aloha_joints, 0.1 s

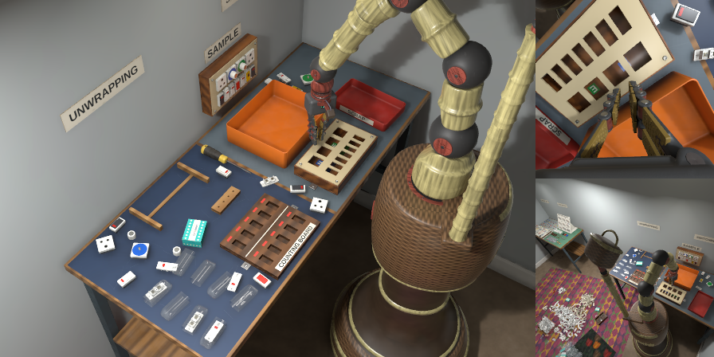R joints 25 5 38 110 1 27 29, 424 -182 95, 0 1 -100, 82 57 1, 15. Torso joints 253. Base. Camera 248 1228 1474, 16 -64 -75, -97 -24 0
[0.443, 0.092, 0.657, 1.914, 0.023, 0.477, 0.502, 0.12, 0.253, 0.000, 0.000, 0.000]

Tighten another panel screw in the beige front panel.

[0.537, 0.100, 0.656, 1.904, 0.008, 0.479, -0.032, 0.12, 0.253, 0.000, 0.000, 0.000]
